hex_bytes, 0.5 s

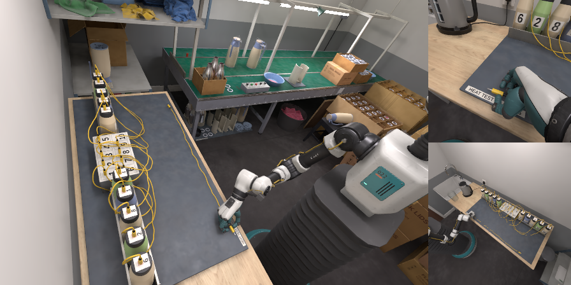R 255 860 391, 25 87 -42, -86 -1 -52, 8, tips 18 30 105, 18 64 107, 6 43 74, -10 40 66, -21 39 59. Base. Camera 870, 15 68 71, 98 -21 0

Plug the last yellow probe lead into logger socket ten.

7E07E883F800800800FFB80C86C7DC8167AB7D88007FE7D18027FD7E18087FF7EB800800800
